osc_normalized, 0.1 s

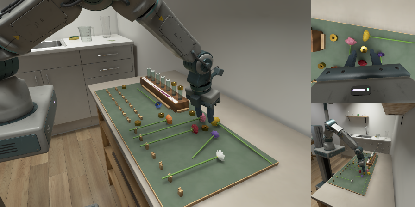R 689 -105 890, 26 10 -96, 36 -93 -1, 41. Base. Camera 312 -679 1273, 28 85 -44, 95 -32 -2

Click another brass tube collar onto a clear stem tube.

[0.000, 0.000, 0.000, 0.000, 0.000, 0.000, 0.26, 0.000, 0.000, 0.000]
